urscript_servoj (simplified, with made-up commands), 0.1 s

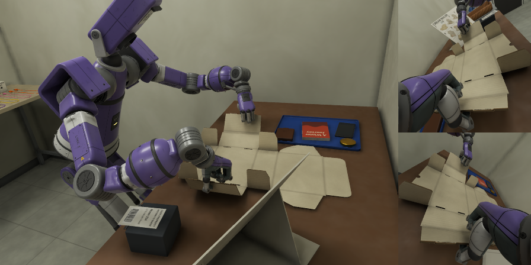R joints 63 40 -20 95 73 -88 -40, 522 -220 74, -2 -4 -100, 43 90 -4, 8, tips 16 20 106, 21 42 64, 6 44 74, -10 40 67. L joints 69 48 -31 92 82 -80 -41, 528 231 75, -1 3 -100, -41 91 3, 7, tips 16 -21 107, 20 -42 63, 7 -44 74, -10 -40 67. Torso joints 400. Base. Camera 750 -905 611, -33 84 -43, 94 31 -11
right: servoj([1.0939, 0.7008, -0.3410, 1.6639, 1.2655, -1.5317, -0.6901])
right: rq_move(235)
right: set_thumb([0.016, 0.020, 0.106])
right: set_index([0.021, 0.042, 0.064])
right: set_middle([0.006, 0.044, 0.074])
right: set_ring([-0.010, 0.040, 0.067])
left: servoj([1.1973, 0.8358, -0.5424, 1.6111, 1.4269, -1.3877, -0.7242])
left: rq_move(235)
left: set_thumb([0.016, -0.021, 0.107])
left: set_index([0.020, -0.042, 0.063])
left: set_middle([0.007, -0.044, 0.074])
left: set_ring([-0.010, -0.040, 0.067])
set_torso([0.400])
set_base([0.000, 0.000, 0.0000])

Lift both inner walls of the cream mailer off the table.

right: servoj([1.1373, 0.6780, -0.3599, 1.7004, 1.2559, -1.5647, -0.6205])
right: rq_move(236)
right: set_thumb([0.016, 0.021, 0.106])
right: set_ring([-0.010, 0.040, 0.066])
left: servoj([1.2364, 0.8147, -0.5541, 1.6521, 1.4126, -1.4163, -0.6514])
left: rq_move(238)
left: set_thumb([0.016, -0.021, 0.106])
left: set_ring([-0.010, -0.041, 0.066])
